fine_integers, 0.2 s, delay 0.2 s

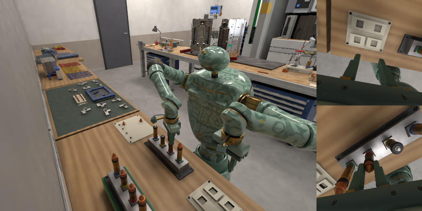R 445 48 129, 0 0 -100, -32 -95 0, 21. L 424 339 209, 0 -1 -100, 1 -100 1, 40. Base. Camera 865 565 700, -49 -73 -48, -82 57 -2
44499,4797,12938,-31007,5038,-60,2070,42361,33937,20861,31315,112,-31,4032,0,0,0

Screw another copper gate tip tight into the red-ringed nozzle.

44457,4788,12686,-25875,17798,-9,0,42391,33937,20846,31318,111,-34,4032,5,1,0
